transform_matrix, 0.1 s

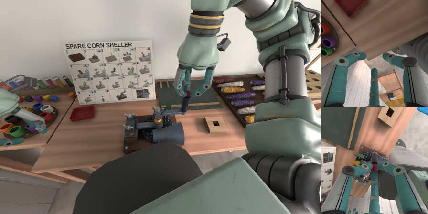R 304 -203 224, 0 1 -100, -93 37 0, 13, tips 0 -14 146, 13 8 147, -12 7 146. L 395 267 148, 1 0 -100, -27 -96 -1, 45, tips 0 30 146, 27 -15 147, -26 -16 146. Base. Head -22 47. Camera 98 -30 430, 63 -26 -73, -37 -93 0
right matrix: -0.371 -0.929 0.001 0.304 -0.929 0.371 0.006 -0.203 -0.006 0.002 -1.000 0.224; gripper: 0.013; thumb: 0.000 -0.014 0.146; index: 0.013 0.008 0.147; middle: -0.012 0.007 0.146
left matrix: 0.963 -0.270 0.007 0.395 -0.270 -0.963 0.004 0.267 0.006 -0.006 -1.000 0.148; gripper: 0.045; thumb: 0.000 0.030 0.146; index: 0.027 -0.015 0.147; middle: -0.026 -0.016 0.146
base: 0.000 0.000 0.000
head: -0.384 0.821

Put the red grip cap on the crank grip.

right matrix: -0.371 -0.929 0.001 0.304 -0.929 0.371 0.006 -0.202 -0.005 0.001 -1.000 0.224; gripper: 0.012; thumb: 0.000 -0.015 0.146; index: 0.014 0.008 0.147; middle: -0.013 0.007 0.146
left matrix: 0.963 -0.270 0.007 0.395 -0.270 -0.963 0.005 0.267 0.006 -0.007 -1.000 0.148; thumb: 0.000 0.031 0.146
